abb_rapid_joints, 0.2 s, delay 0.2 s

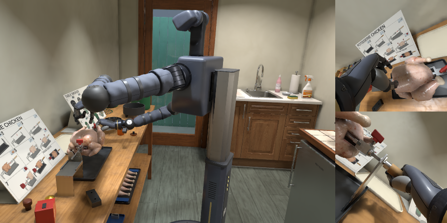R joints 37 5 -66 60 -102 -15 138, 632 133 82, 60 48 -63, 47 43 77, 0, tips 48 81 83, 20 39 67, 6 37 65, -9 35 64, -20 32 58. L joints 67 68 -72 126 44 -97 97, 477 337 238, 0 -1 -100, -72 -69 0, 27, tips 15 -18 124, 15 -75 126, 7 -44 74, -10 -40 66, -21 -39 60. Torso joints 824. Base. Camera -395 1114 613, 45 -85 -27, -88 -48 4
T_ROB_R: MoveAbsJ [36.8,5.4,-65.8,60.5,-102.2,-15.0,138.3], vmax, fine, tool0;
T_ROB_R: g_MoveTo 0.0;
T_ROB_R: Set_thumb [48.1,81.0,83.4];
T_ROB_R: Set_index [19.7,39.2,66.6];
T_ROB_R: Set_middle [6.5,36.9,64.7];
T_ROB_R: Set_ring [-9.4,35.5,63.6];
T_ROB_R: Set_little [-19.9,32.0,58.0];
T_ROB_L: MoveAbsJ [66.6,68.1,-71.5,126.0,44.5,-97.3,96.9], vmax, fine, tool0;
T_ROB_L: g_MoveTo 26.6;
T_ROB_L: Set_thumb [15.0,-17.9,124.2];
T_ROB_L: Set_index [15.2,-75.2,125.5];
T_ROB_L: Set_middle [6.6,-43.9,74.1];
T_ROB_L: Set_ring [-10.0,-40.1,66.1];
T_ROB_L: Set_little [-21.4,-38.8,59.8];
Set_torso [824.3];
Set_base [0.0,0.0,0.0];

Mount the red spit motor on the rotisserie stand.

T_ROB_R: MoveAbsJ [37.8,6.2,-67.9,60.8,-103.3,-16.1,142.5], vmax, fine, tool0;
T_ROB_R: Set_thumb [46.0,87.5,75.8];
T_ROB_R: Set_index [20.6,40.2,59.7];
T_ROB_R: Set_middle [7.8,40.4,60.0];
T_ROB_R: Set_ring [-9.9,38.8,61.6];
T_ROB_R: Set_little [-19.3,34.8,55.7];
T_ROB_L: MoveAbsJ [61.3,87.5,-70.5,129.3,46.1,-83.1,91.8], vmax, fine, tool0;
T_ROB_L: Set_thumb [14.8,-18.1,124.2];
T_ROB_L: Set_index [15.2,-75.0,125.5];
T_ROB_L: Set_middle [6.6,-43.9,74.2];
T_ROB_L: Set_ring [-10.1,-39.8,66.4];
T_ROB_L: Set_little [-20.9,-38.9,59.1];
